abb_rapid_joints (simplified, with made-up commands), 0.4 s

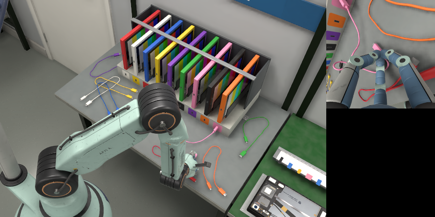R joints 43 44 130 124 50 4, 404 -211 21, 71 13 -69, -68 -13 -72, 0, tips 0 -7 148, 6 3 149, -5 2 148. Torso joints 281. Base. Camera -185 -526 1205, 48 38 -79, 61 -79 -1
MoveAbsJ [42.7,44.0,130.4,124.5,50.4,3.8], v10, fine, tool0;
g_MoveTo 0.0;
Set_thumb [0.0,-6.9,148.3];
Set_index [6.3,2.7,148.9];
Set_middle [-5.1,2.1,148.5];
Set_torso [280.7];
Set_base [0.0,0.0,0.0];

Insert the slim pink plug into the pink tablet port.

MoveAbsJ [43.0,39.5,131.7,121.9,48.8,7.3], v80, fine, tool0;
Set_thumb [0.0,3.5,143.0];
Set_index [-6.5,-3.9,141.6];
Set_middle [6.6,-4.0,141.6];
